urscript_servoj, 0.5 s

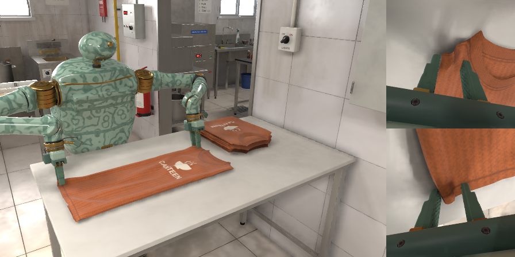R joints 94 75 -94 141 -143 96 -46, 398 -288 29, 21 -2 -98, 97 -8 21, 32. L joints 84 80 -82 130 97 -90 -15, 435 337 28, 22 -1 -98, 97 -8 22, 32. Torso joints 215. Base. Camera 1527 -550 652, -73 58 -36, 62 79 2
servoj([1.6388, 1.3006, -1.6346, 2.4557, -2.4979, 1.6802, -0.7998]) # right
rq_move(182) # right
servoj([1.4722, 1.3920, -1.4279, 2.2765, 1.6924, -1.5676, -0.2661]) # left
rq_move(182) # left
set_torso([0.215])
set_base([0.000, 0.000, 0.0000])

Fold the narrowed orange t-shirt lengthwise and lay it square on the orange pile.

servoj([1.7040, 1.3193, -1.5852, 2.4874, -2.4320, 1.7571, -0.8431]) # right
rq_move(165) # right
servoj([1.5310, 1.4114, -1.3839, 2.3051, 1.8078, -1.6552, -0.2405]) # left
rq_move(165) # left
